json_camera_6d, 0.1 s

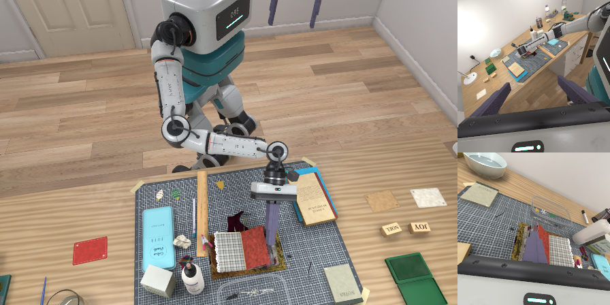R 122 256 893, -8 100 -3, -95 -8 -30, 0. L 206 -431 1012, -21 98 4, -91 -21 37, 128. Camera 1672, 0 -60 -80
{"right": {"position": [0.122, 0.256, 0.893], "rotation": [0.306, -0.006, -0.952, -0.949, -0.082, -0.304], "gripper": 0.000}, "left": {"position": [0.206, -0.431, 1.012], "rotation": [-0.366, -0.041, -0.930, -0.906, -0.213, 0.366], "gripper": 0.128}}

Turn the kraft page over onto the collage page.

{"right": {"position": [0.111, 0.252, 0.884], "rotation": [0.302, -0.006, -0.953, -0.950, -0.080, -0.301], "gripper": 0.000}, "left": {"position": [0.206, -0.431, 1.012], "rotation": [-0.366, -0.041, -0.930, -0.906, -0.212, 0.366], "gripper": 0.128}}
